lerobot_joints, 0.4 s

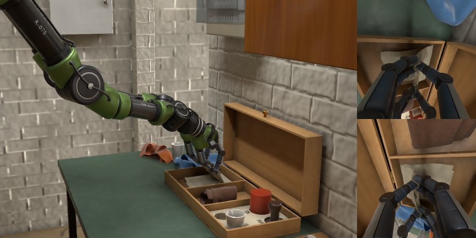R joints -19 29 45 -45 -21 -126, 727 -38 83, 34 4 -94, -94 -1 -34, 0, tips 0 -7 146, 12 2 147, -12 3 147. L joints -18 27 48 -42 -21 -129, 726 55 83, 34 -4 -94, 94 0 34, 0, tips 0 6 146, 12 -5 147, -12 -5 147. Torso joints 772. Base. Camera 101 -1365 586, 34 91 -23, 94 -35 0
{"right_j1.pos": -19.2, "right_j2.pos": 28.6, "right_j3.pos": 45.3, "right_j4.pos": -45.4, "right_j5.pos": -20.7, "right_j6.pos": -125.8, "right_grip.pos": 0, "right_thumb_x.pos": 0.0, "right_thumb_y.pos": -7.1, "right_thumb_z.pos": 145.6, "right_index_x.pos": 11.5, "right_index_y.pos": 2.3, "right_index_z.pos": 147.1, "right_middle_x.pos": -11.5, "right_middle_y.pos": 3.0, "right_middle_z.pos": 147.4, "left_j1.pos": -17.6, "left_j2.pos": 27.2, "left_j3.pos": 47.6, "left_j4.pos": -42.0, "left_j5.pos": -20.8, "left_j6.pos": -129.5, "left_grip.pos": 0, "left_thumb_x.pos": 0.0, "left_thumb_y.pos": 6.5, "left_thumb_z.pos": 145.8, "left_index_x.pos": 11.5, "left_index_y.pos": -5.3, "left_index_z.pos": 147.2, "left_middle_x.pos": -11.5, "left_middle_y.pos": -4.6, "left_middle_z.pos": 146.7, "t1.pos": 771.7, "forward.pos": 0.0, "left.pos": 0.0, "turn_left.pos": 0.0}

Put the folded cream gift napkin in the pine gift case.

{"right_j1.pos": -20.2, "right_j2.pos": 24.8, "right_j3.pos": 47.2, "right_j4.pos": -50.3, "right_j5.pos": -20.2, "right_j6.pos": -120.2, "right_grip.pos": 0, "right_thumb_x.pos": 0.0, "right_thumb_y.pos": 17.6, "right_thumb_z.pos": 131.3, "right_index_x.pos": 11.5, "right_index_y.pos": -17.4, "right_index_z.pos": 136.4, "right_middle_x.pos": -11.5, "right_middle_y.pos": -18.1, "right_middle_z.pos": 135.9, "left_j1.pos": -18.5, "left_j2.pos": 23.5, "left_j3.pos": 49.4, "left_j4.pos": -47.0, "left_j5.pos": -20.1, "left_j6.pos": -123.9, "left_grip.pos": 0, "left_thumb_x.pos": 0.0, "left_thumb_y.pos": -19.2, "left_thumb_z.pos": 130.4, "left_index_x.pos": 11.5, "left_index_y.pos": 15.7, "left_index_z.pos": 135.8, "left_middle_x.pos": -11.5, "left_middle_y.pos": 15.8, "left_middle_z.pos": 136.1, "t1.pos": 771.8, "forward.pos": 0.1, "left.pos": -0.1, "turn_left.pos": 0.0}
